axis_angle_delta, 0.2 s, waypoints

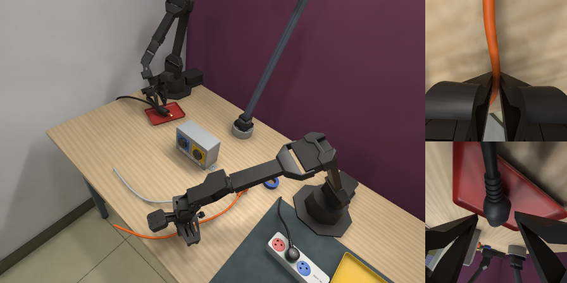R 232 -322 51, -1 57 -82, -90 -36 -24, 53. L 522 214 15, 15 -6 -99, 35 94 -1, 5. Camera 729 463 778, -53 -46 -72, -74 67 12

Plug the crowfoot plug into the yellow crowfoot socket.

right position: -0.2 0.8 -1.5; rotation: 0.74 0.67 0.04 0.5
left position: 0.0 0.0 0.0; rotation: 0.74 -0.01 0.68 0.1; gripper: 0.0
